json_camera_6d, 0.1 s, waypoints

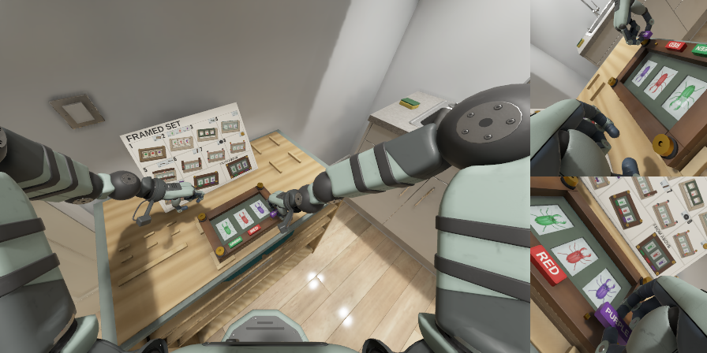R 38 124 603, 0 68 73, -62 -57 53, 5, tips 15 26 90, 15 51 91, 5 37 55, -8 34 49. L -235 94 577, 9 64 77, -82 48 -30, 17, tips 14 -19 90, 14 -60 92, 5 -36 62, -8 -34 56. Base. Head 0 47. Camera 1450, 0 -68 -73
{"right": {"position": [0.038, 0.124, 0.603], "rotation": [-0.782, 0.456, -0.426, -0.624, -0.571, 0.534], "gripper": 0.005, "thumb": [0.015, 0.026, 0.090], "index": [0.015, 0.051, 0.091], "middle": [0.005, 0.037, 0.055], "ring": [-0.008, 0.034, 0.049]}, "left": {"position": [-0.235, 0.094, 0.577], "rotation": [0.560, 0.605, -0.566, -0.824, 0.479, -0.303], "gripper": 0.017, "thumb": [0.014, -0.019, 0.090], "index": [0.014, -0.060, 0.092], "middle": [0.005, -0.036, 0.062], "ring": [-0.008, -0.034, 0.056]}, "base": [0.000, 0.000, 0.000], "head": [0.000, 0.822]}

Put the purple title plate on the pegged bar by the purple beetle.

{"right": {"position": [0.021, 0.133, 0.597], "rotation": [-0.812, 0.428, -0.397, -0.584, -0.592, 0.556], "gripper": 0.000, "thumb": [0.016, 0.033, 0.087], "index": [0.016, 0.043, 0.087], "middle": [0.005, 0.037, 0.053], "ring": [-0.008, 0.035, 0.048]}, "left": {"position": [-0.266, 0.072, 0.584], "rotation": [0.816, 0.425, -0.392, -0.578, 0.598, -0.555], "gripper": 0.017, "thumb": [0.014, -0.019, 0.090], "index": [0.014, -0.059, 0.091], "middle": [0.005, -0.036, 0.062], "ring": [-0.008, -0.034, 0.055]}, "base": [0.000, 0.000, -0.001], "head": [0.000, 0.826]}
